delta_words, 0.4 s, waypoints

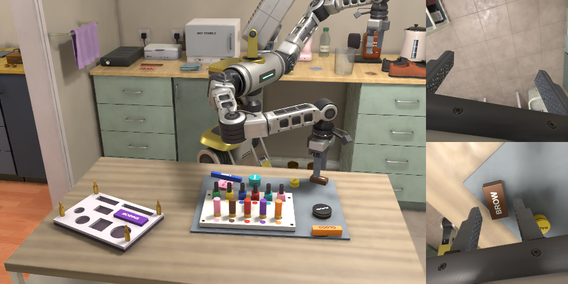R 334 683 1259, 0 100 0, -55 0 -84, 44. L 659 411 1799, 0 100 0, 61 0 79, 110. Base. Camera 738, -1 42 91, 100 2 0

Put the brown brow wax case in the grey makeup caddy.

R down 24 tipaway 0 L right 0 B500500500
